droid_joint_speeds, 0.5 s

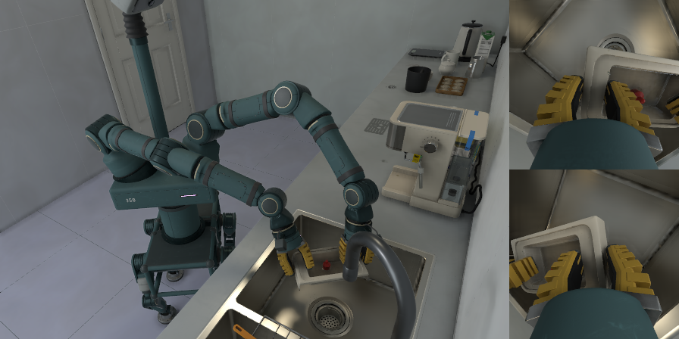R joints -46 96 23 33 118 -45 79, 548 445 802, 46 31 -84, 6 -95 -31, 32. L joints 54 44 17 73 -20 43 150, 537 604 804, 26 -5 -96, 7 -100 7, 30. Torso joints 19. Camera 1173 344 1550, -83 0 -55, 4 100 -7

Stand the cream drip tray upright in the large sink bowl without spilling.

[0.00, 0.30, 0.03, -0.30, -0.02, 0.07, -0.09, 0.70, 0.02, 0.23, -0.02, -0.09, -0.04, -0.12, -0.03, 0.70, 0.000]
